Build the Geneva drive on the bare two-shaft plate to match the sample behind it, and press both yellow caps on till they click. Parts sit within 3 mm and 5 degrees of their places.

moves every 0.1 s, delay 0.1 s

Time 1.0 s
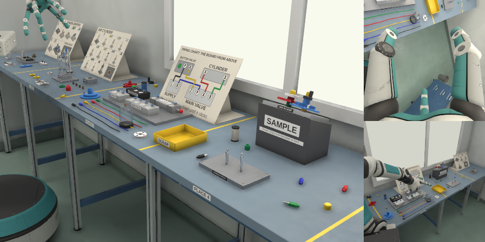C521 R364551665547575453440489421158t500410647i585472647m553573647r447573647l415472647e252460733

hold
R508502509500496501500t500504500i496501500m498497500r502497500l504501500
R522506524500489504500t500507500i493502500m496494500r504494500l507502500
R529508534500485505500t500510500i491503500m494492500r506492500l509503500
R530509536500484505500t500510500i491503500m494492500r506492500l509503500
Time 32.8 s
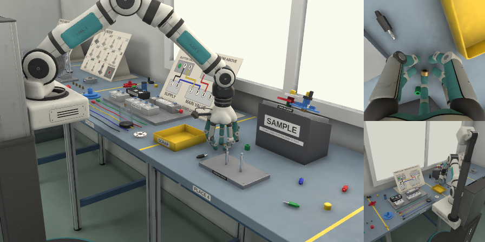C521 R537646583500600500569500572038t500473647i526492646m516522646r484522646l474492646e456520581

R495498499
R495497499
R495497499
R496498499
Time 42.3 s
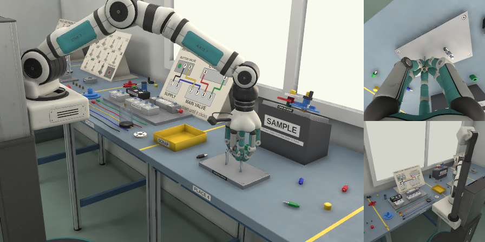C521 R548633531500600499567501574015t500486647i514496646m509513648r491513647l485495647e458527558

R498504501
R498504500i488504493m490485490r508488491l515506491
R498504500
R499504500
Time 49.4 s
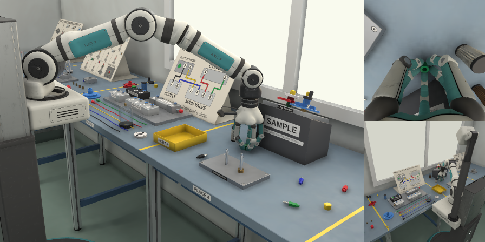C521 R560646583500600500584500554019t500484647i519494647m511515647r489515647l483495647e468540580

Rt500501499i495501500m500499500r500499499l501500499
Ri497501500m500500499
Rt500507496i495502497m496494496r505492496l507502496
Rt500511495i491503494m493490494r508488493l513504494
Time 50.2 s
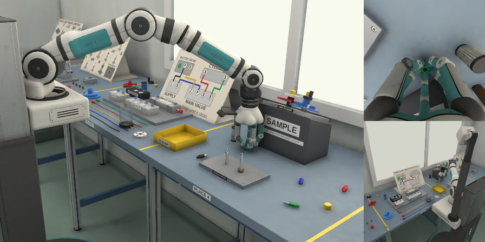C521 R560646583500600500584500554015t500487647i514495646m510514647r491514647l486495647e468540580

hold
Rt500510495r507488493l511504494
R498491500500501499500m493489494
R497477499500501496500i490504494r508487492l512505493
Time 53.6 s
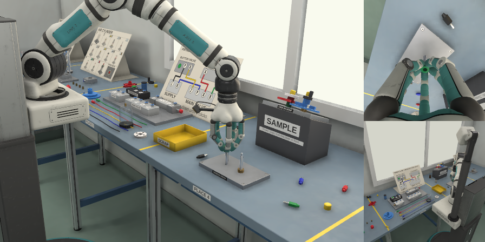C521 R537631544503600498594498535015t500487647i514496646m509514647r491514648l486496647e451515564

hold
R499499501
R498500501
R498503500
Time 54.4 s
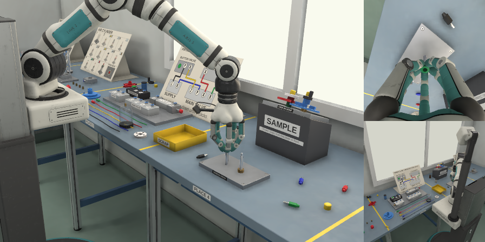C521 R538631544503600498594498535015t500487647i514496646m510514647r491513647l487496647e451516564

R499499500
Rt500512493i487504493r509486491l514504492
hold
hold
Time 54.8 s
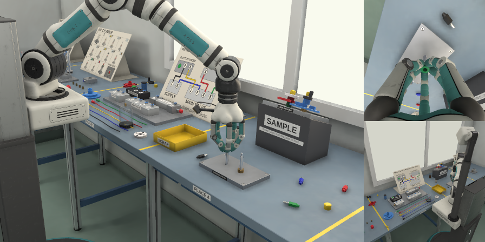C521 R538631544502600498594499535015t500487647i514495646m510514647r491514647l487496647e451515564

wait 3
R499498500501500500500
R499497500501500501500l514506492
R499499500
R499501501
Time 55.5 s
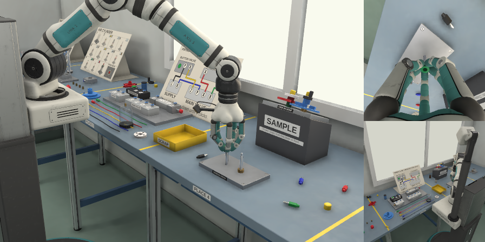C521 R538630544502600499594499535015t500487647i514495646m510514647r491514647l487496647e451516564

R498500500
R498500498
hold
R499500499
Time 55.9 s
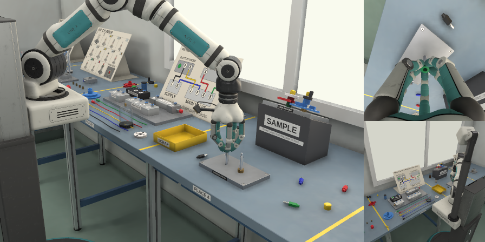C521 R538631544501600499594499535015t500487647i514495646m510514647r491514647l487496647e451516564

R500500501
R501500502
R499500501
R497501499t500511494i488505493r508485490l514506491
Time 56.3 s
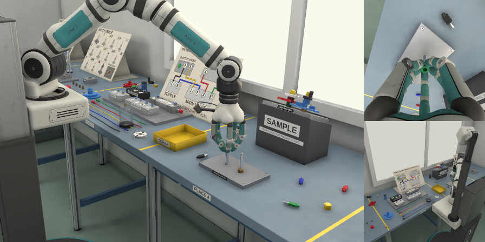C521 R538631544501600499594499535015t500487647i514495646m510514647r491514647l487496647e451516564

R497502500
R498503500
R498504500
R498504500
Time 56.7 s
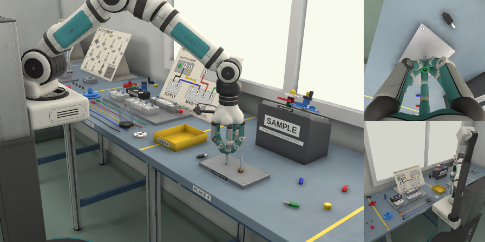C521 R538632544502600499594499535015t500487647i514495646m510514647r491514647l487496647e452516564

R498504501
R498505500
R498505500
R498504500
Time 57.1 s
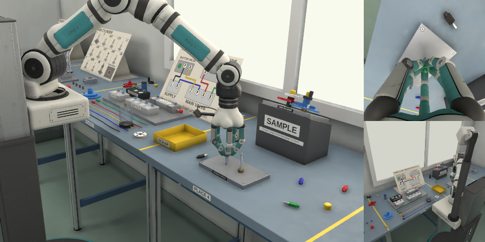C521 R538635544501600499594499535015t500487647i514496646m510514647r491514647l487496647e452517564

R498504501
R498505500
R498505500
R498504500
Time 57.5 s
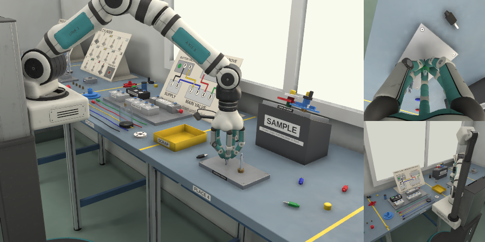C521 R538637544501600499594499535015t500487647i514496646m509514647r491514647l487496647e453518563

R498504500
R498504500
R498505500
R498505501
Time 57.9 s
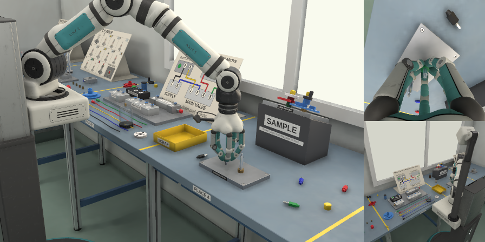C521 R538639544502600499594499535015t500487647i514496646m509514647r491514647l487496647e454519563

R498504501i488505493m491486491l514507491
R498504500
R498505500
R498504500
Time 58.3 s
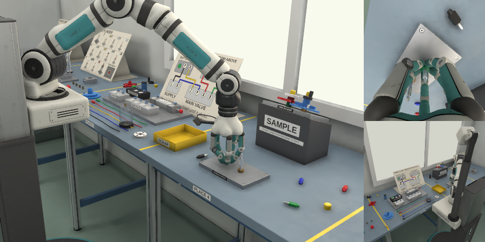C521 R538642544501600499594499535015t500487647i514496646m509514647r491514647l487496647e455521563

hold
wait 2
Rt500507496i492504495m494491494r505489494l509505494
R498498500t500502499i498501499m499498499r501497499l502501499
Rt500499500i501500500m500501500r500501500l499500500
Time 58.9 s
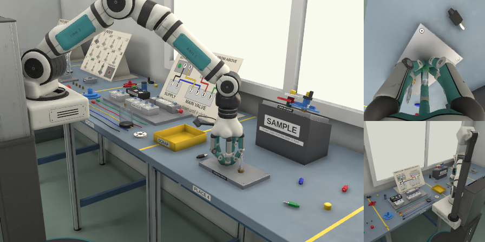C521 R538642544502600499594499535016t500487647i514496646m510515647r491514647l486496647e455521563

hold
Rt500499500i501499500m501500500r500500499
Rt500499500l499500500
Rt500496499i503499499m502502499r498502499l497499499
Rt500492500i507498500m504505499r495505499l493497499
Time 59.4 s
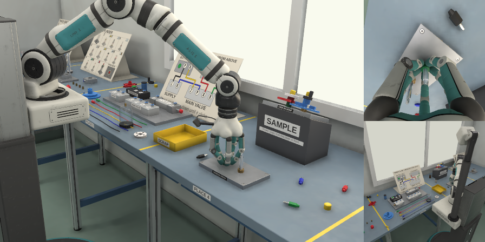C521 R538642544501600499594499535020t500485647i516495646m511517648r490516648l484496647e455521563

Rt500492500m505505499r494505499
Rt500495500m503503500r497503500
R499496501i501499500m501500500r500499500l499499500
R499483501t500497499i503499500m501501500r499501500l497499500
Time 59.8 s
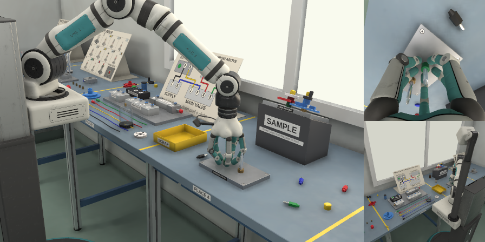C521 R538642544501600499594499535033t500477647i522493646m515521647r485521647l478493646e455521563

R499469501t500496500l497499500
R498458502500497497500t500497500
R496455505499494495500r500501500
R490463515498491493500
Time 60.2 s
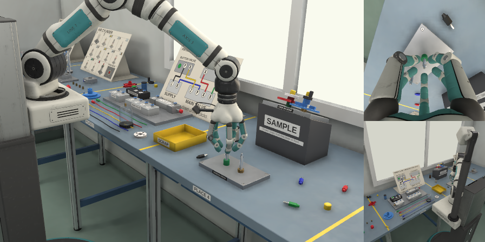C521 R537628544504600498592497538037t500474647i525492646m516522647r484521646l476492646e450515564

R485474526497487491500
R482481531497485489500
R480485533497485489500
R479489534497486489500
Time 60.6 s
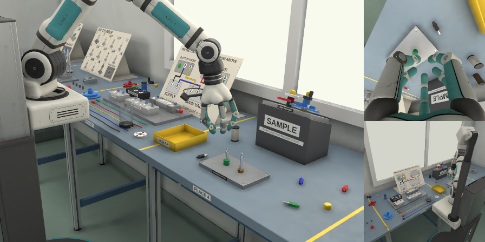C521 R532618556519598496582486556037t500474647i525492646m516522647r485522646l475492646e437502570

R479491535497486490500
R478492538497484492500
R477492541498483495500
R475493542498482499500
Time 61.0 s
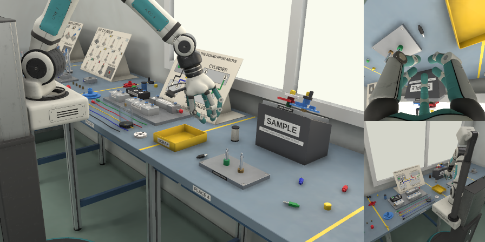C521 R523614572533594498564479574037t500474647i525492646m516522647r485522646l475492646e423493576

R475494543497481501500
R474495543497481501500
R474496543498482501500
R474496543498482501500
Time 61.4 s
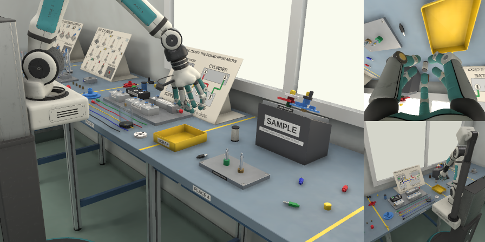C521 R511612591533594503541483590037t500474647i525492646m516522647r485522646l475492646e412489581

R473497543498482501500
R472497542498481501500
R472498541498481501500
R472498541498481501500
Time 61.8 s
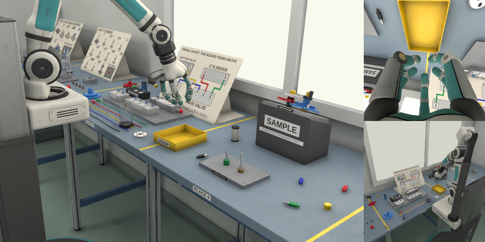C521 R499610610531595508514487598037t500474647i525492646m516522647r485522646l475492646e404487583

R471498541499481501500
R471499541499482500500
R470499540499482500500
R469499540499481500500
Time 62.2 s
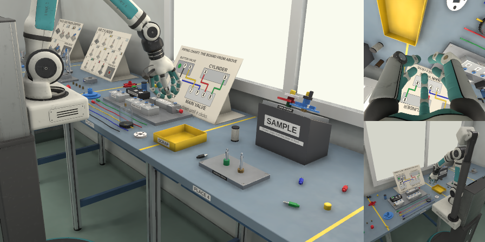C521 R487610629528595513487490599037t500474647i525492646m516522647r485522646l475492646e399486585

R469499539499481500500
R469499538499481500500
R468500538499481500500
R467501538499481499500
